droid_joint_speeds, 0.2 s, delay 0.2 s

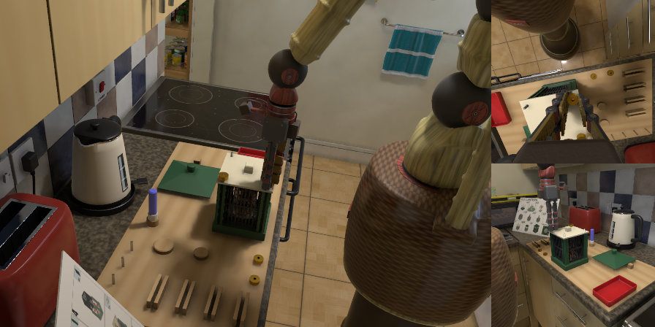R joints -27 -3 39 114 0 29 -160, 391 185 1112, 1 1 -100, -11 99 0, 22. Torso joints 421. Camera 115 1074 1738, 30 -79 -54, -90 -42 11

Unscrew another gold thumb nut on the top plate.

[0.00, -0.01, 0.01, 0.01, -0.01, -0.02, 0.16, 0.72, 0.000]
